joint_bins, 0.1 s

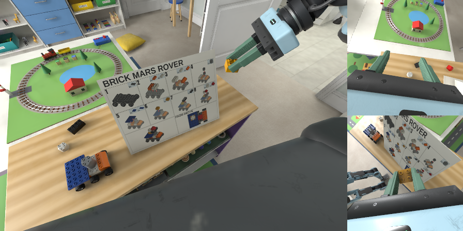R joints 110 77 -64 119 -65 73 -25, 446 -273 321, 23 58 -78, 93 -37 0, 30. L joints 76 82 -44 129 -129 71 59, 515 415 262, 73 13 -67, 18 -98 1, 74. Torso joints 411. Base. Camera 180 -22 545, 54 -17 -82, -30 -95 0

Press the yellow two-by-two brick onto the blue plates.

130 127 130 132 127 127 136 0 128 128 128 128 128 128 128 171 128 128 128 128
